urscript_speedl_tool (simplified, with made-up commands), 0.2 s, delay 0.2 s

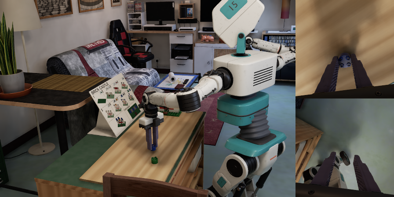R 620 609 2039, 0 100 0, 100 0 1, 44. L -9 763 1449, 0 100 0, 71 0 70, 30. Base. Camera 803, -1 33 94, 100 4 0

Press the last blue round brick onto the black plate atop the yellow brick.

right: speedl(in_tool([0.000, 0.000, 0.000, 0.00, 0.00, 0.00]), a=5)
right: rq_move(168)
left: speedl(in_tool([0.067, 0.096, -0.070, 0.00, 0.01, -0.13]), a=5)
left: rq_move(215)
set_base([0.000, 0.000, 0.00])
